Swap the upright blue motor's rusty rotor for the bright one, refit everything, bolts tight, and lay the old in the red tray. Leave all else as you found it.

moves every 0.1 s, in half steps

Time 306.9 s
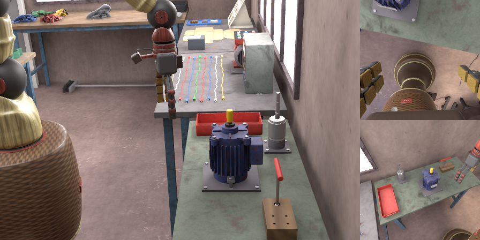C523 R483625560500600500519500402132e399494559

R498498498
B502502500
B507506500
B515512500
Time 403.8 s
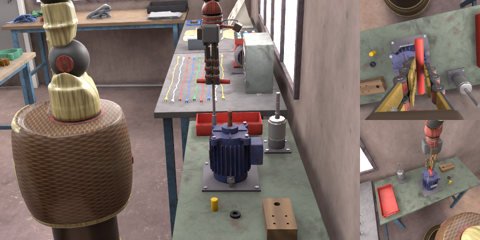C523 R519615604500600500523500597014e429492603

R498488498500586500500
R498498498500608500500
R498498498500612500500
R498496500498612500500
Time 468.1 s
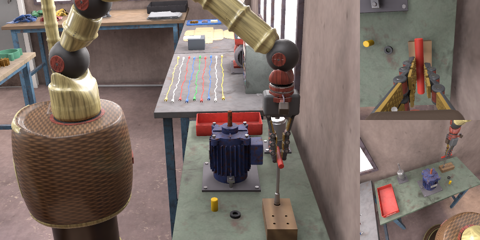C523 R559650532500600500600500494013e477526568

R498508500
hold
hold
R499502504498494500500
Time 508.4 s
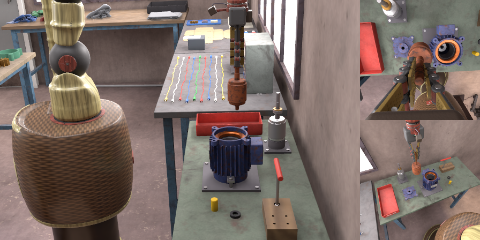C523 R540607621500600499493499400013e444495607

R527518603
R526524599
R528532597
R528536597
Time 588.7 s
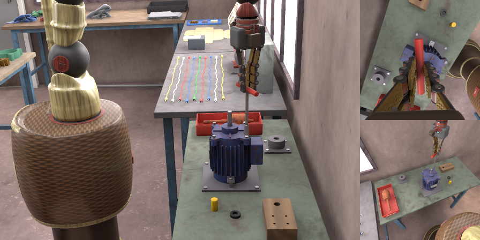C523 R543615576500600500412500452013e450499594

R498496500500400500500
R496494501500400500500
R496494503500400500500
R498496502500400500500
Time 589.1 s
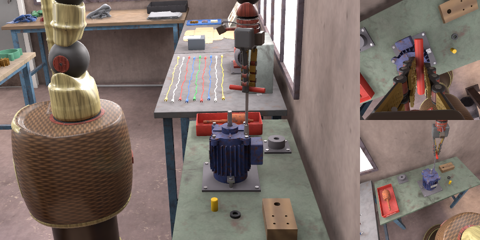C523 R543614576500600500459500409013e450499594

R498496500500400500500
R498496500500400500500
R498496500502408498500
R498496500500442498500
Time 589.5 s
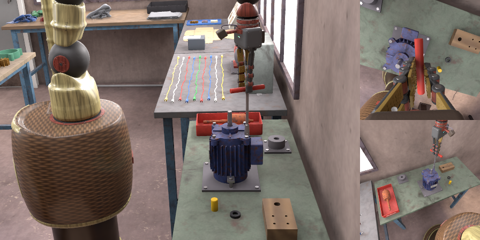C523 R543615576500600500534500406013e450499594

R496496501500478500500
hold
R498496502500500500500
hold
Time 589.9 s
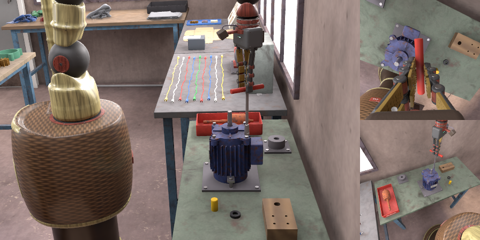C523 R543615577500600500538500407013e450499594

hold
R496500501
R496506503
R498512502
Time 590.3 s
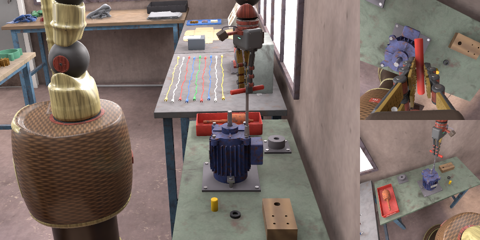C523 R543616577500600500538500407013e450499594

R498512502
R498506500
hold
R496498501
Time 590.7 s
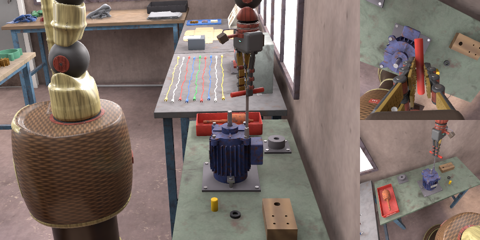C523 R543617577500600500538500407013e451500593

hold
R498498500500506500500
R498498500500540500500
R498498500500576500500
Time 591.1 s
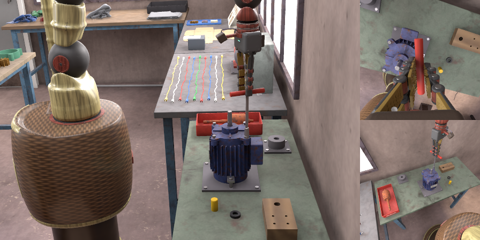C523 R543617577500600500527500404013e451500593

R498498500500596500500
R496498501500600500500
R496498501500600500500
R498498500500602500500
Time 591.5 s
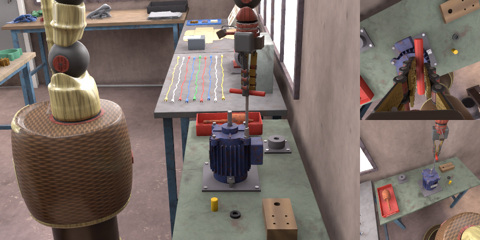C523 R543617577500600500450500413013e451500594

R498498500500604500500
R498498500500604500500
R498498500500604500500
R498498500500598500500
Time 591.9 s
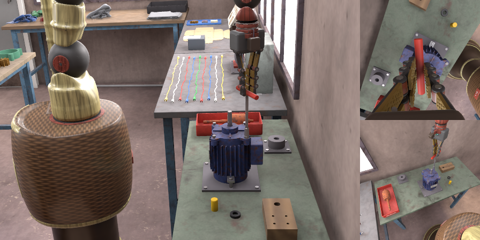C523 R543617577500600500409500459013e451500594

R498498500500564500500
R498498498502528500500
hold
hold
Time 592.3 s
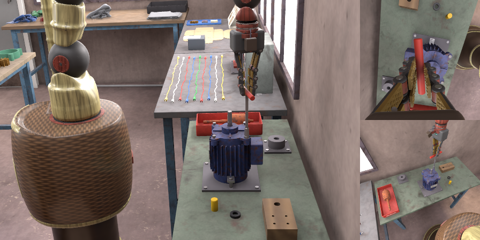C523 R543617577501600500401501484014e451500594

R498498498500494502500
R498496498500480502500
R498484500500482500500
R499472504500490500500
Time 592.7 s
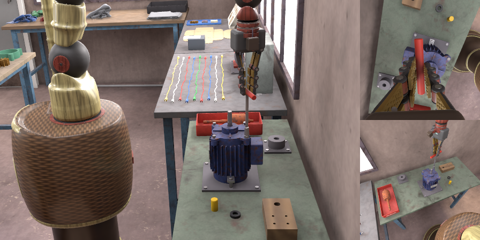C523 R543616577500600500403500475013e451500593

R498472527500482498500
R499486551500468500500
R501494564500462500500
R503496566500460500500
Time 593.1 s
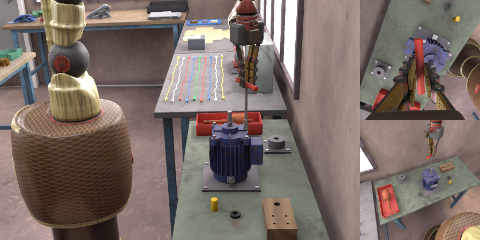C523 R543614587500600500411500454013e449499597

R503494564500460500500
R501494561502462500500
R500494559502464500500
R499494551502460500500
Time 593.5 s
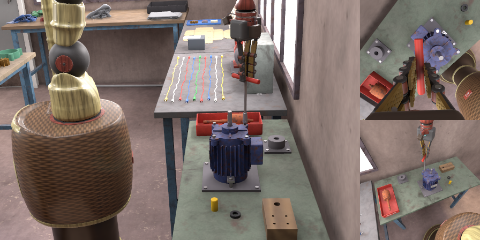C523 R544613598500600500425500433013e449499601

R500494530500436500500
R499496510502410500500
R498498500502396500500
R497496496502394500500
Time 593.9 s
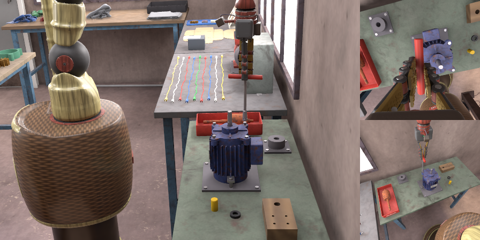C523 R544613603500600500475500403013e450499602

R498496498500394500500
R498496500500394498500
R498496500500392498500
R498496498500392500500
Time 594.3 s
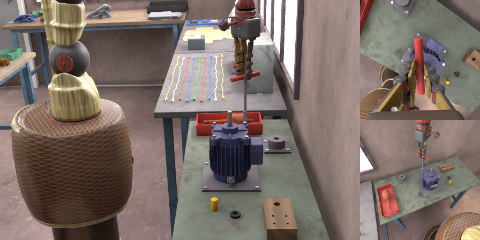C523 R544613603500600500559500419013e449499602

R498496498500392500500
R498496498500394500500
R498496500500394500500
R498496500500392500500
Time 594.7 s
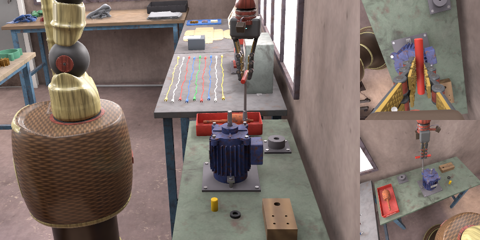C523 R545613602500600500599500484013e450499602

R498496500500392500500
R496496499502392500500
R496496499502394500500
R498496498500400498500
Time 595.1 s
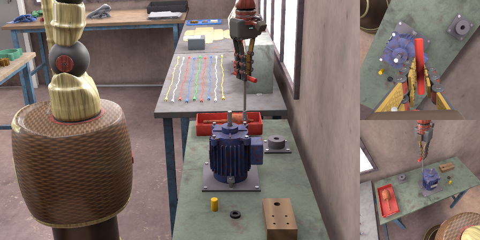C523 R544613602500600500581500558013e450499602

R498496500500436498500
R498496500500476500500
hold
hold
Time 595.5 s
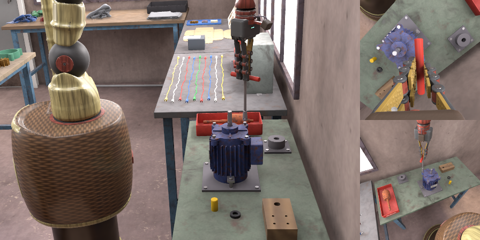C523 R545613602500600500569500573013e450499602

hold
hold
R498496498
hold
R498496498500498500500
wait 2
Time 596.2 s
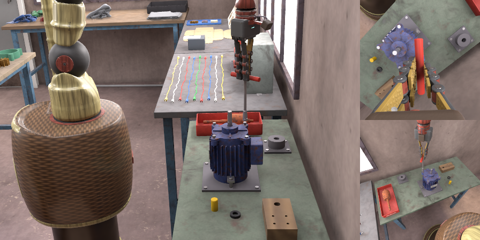C523 R545613602500600500568500573013e450499602

R496502499
R496508501
R498514500
R498516500
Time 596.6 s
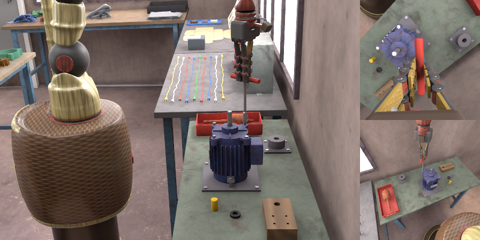C523 R544615602500600500568500573013e450499602

R498510498
hold
hold
R498498498500546498500
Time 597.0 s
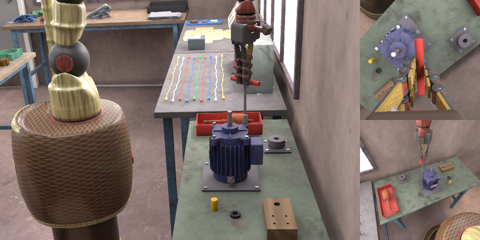C523 R544617602500600500568500573013e451500602

R498498498500592500500
R498498498500610500500
R498498500500610500500
R498498500500610500500
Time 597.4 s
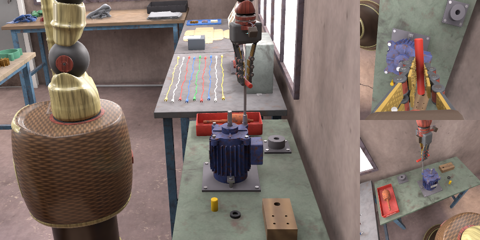C523 R544617602500600500600500510013e451500602

R498498500500610500500
R498498498500612500500
R498498498500612500500
R498498498500610500500
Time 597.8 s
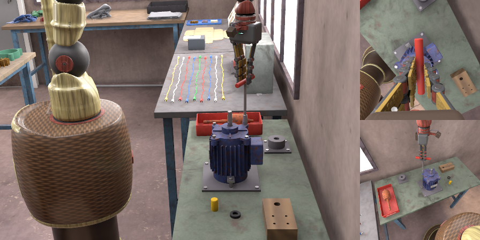C523 R544617602500600500575500434013e451500602

R498498498500610500500
R498498498500612500500
R498498498500612500500
R498498498498610500500
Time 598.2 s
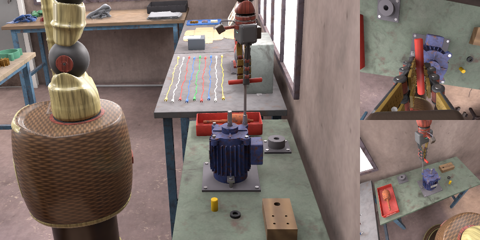C523 R544617602500600500504500400013e451500602

R498498498498610500500
R498498498500612500500
R498498498500612500500
R498498498500610500500
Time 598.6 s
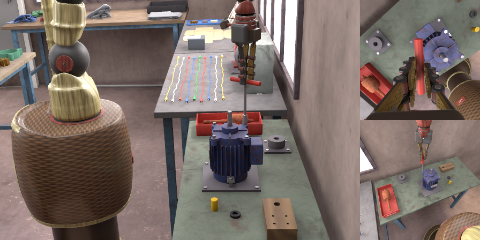C523 R544617602500600500438500422013e451500602

R498498500498610500500
R498498500498612500500
R498498498500612500500
R498498498500610500500
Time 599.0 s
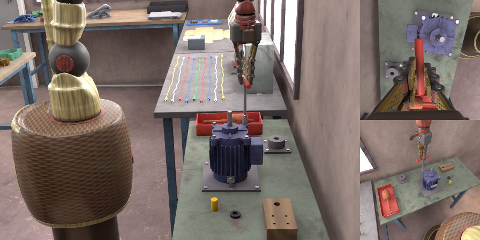C523 R544617602500600500400500501013e451500602

R498498498500610500500
R498498498500612500500
R498498498500612500500
R498498500498610500500
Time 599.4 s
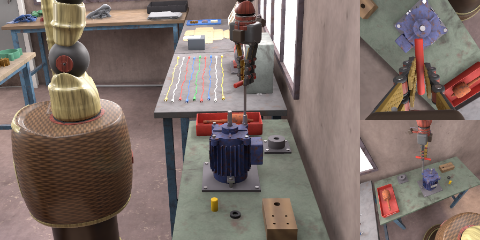C523 R544617602500600501432500573013e451500602

R498496500498604500500
R498484498500566500500
R498474498500518500500
R498474498500458500500
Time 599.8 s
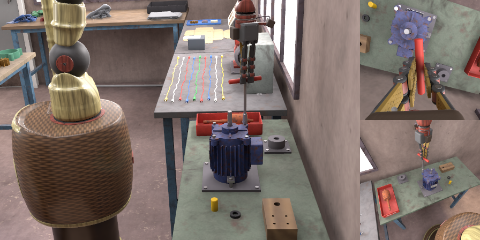C523 R545615602500600500473500596014e450499602

R496486501500412500500
R498496500500392500500
R500498500500390500500
R498498500500388500500
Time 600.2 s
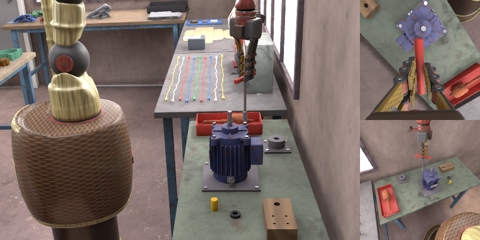C523 R545614602500600500417500556013e450499602

R496496499502388500500
R496496499502388500500
R498496498500388500500
R498496498500388500500
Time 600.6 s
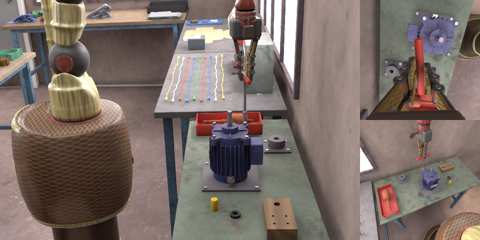C523 R544614602500600500403500477013e450499602

R498496500500388500500
R498496500502388500500
R498496500500388500500
R498496498500388500500
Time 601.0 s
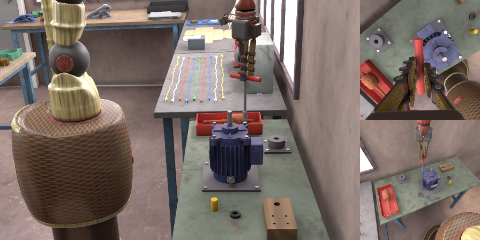C523 R544614602500600500450500413013e450499602

R498496498500388500500
R498496498502388500500
R498496500502386500500
R498496500500386500500
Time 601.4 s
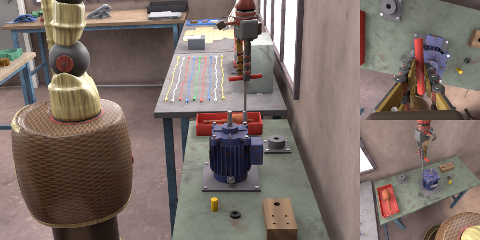C523 R544614602500600500519500402013e450499602

R498496498500388498500
R498496498500388498500
R496496499500388500500
R498496500500388500500
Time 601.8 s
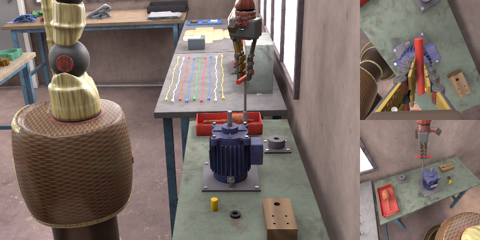C523 R544614602500600500585500448013e449499602

R498496500500388500500
R498496500500388500500
R498496500500388500500
R498496498502388500500
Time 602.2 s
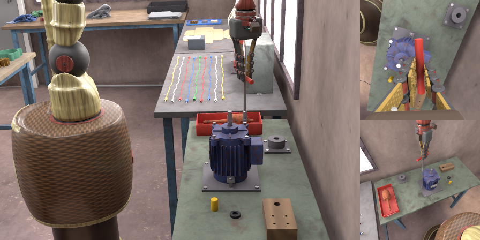C523 R544614602500600500596500526013e450499602

R498496498502394500500
R498496498500432500500
hold
R498496500500496500500
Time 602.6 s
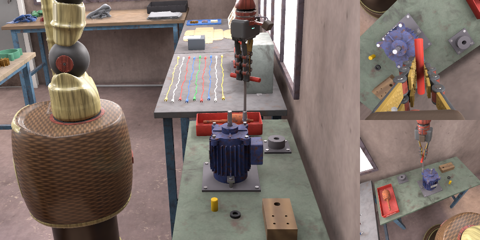C523 R544614602500600500564500577013e450499602

hold
hold
R498502498
R498506498
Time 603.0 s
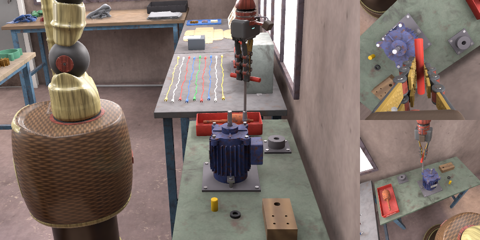C523 R545614602500600500564500577013e450499602

R498512498
R498514500
R496510501
hold
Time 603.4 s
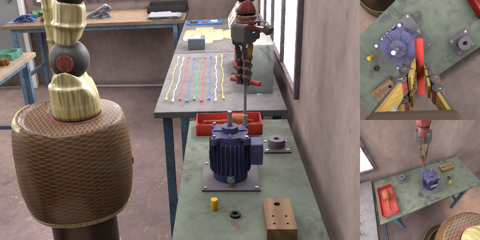C523 R545617602500600500564500577013e451500602

hold
R498498498500546500500
R498498498500592500500
R498498500500610500500
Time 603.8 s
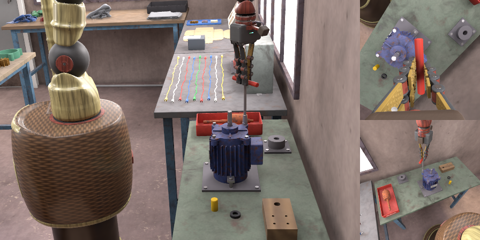C523 R544617602500600500579500561013e451500602

R498498500500610500500
R498498500500612500500
R498498498500612500500
R498498498500612500500
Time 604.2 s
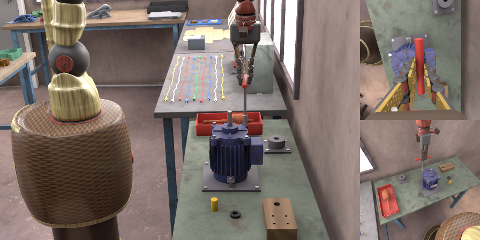C523 R544617602500600500597500475013e451500602

R498498498500614498500
R498498498500614498500
R498498498500612500500
R500498500500612500500
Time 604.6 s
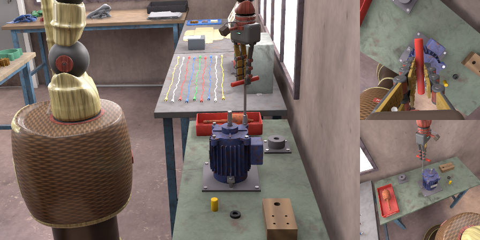C523 R544617602500600500547500412013e451500602

R498498500500612500500
R498498498500612498500
R498498498500612498500
R498498498500612500500
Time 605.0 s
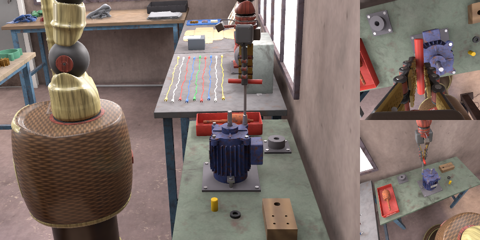C523 R544617602500600500467500405013e451500602

R498498498500612500500
R498498498498612500500
R498498498498612500500
R498498498498612500500
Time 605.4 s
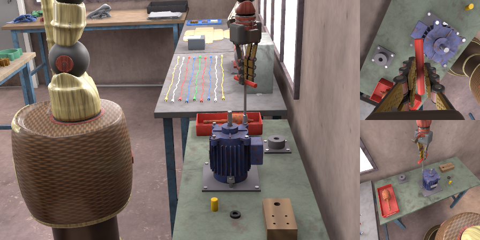C523 R544617602500600500413500450013e451500602

R498498498498614500500
R498498498498614500500
R498498498498612500500
R498498498498612500500
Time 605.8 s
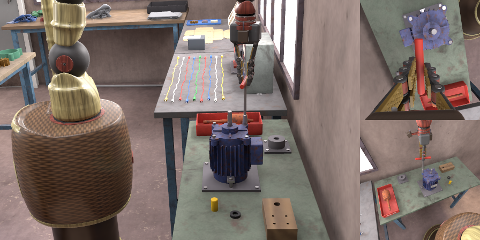C523 R545617602500600500408500540013e451500602

R498498498498612500500
R496498499500612500500
R496496499500604500500
R498484498500566500500
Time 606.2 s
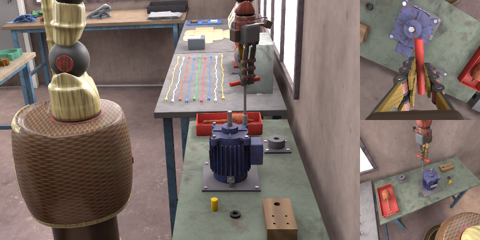C523 R544617602501600501464500593013e450499602

R498474500498518502500
R498474500498460500500
R498488500500414500500
R498496500502392500500
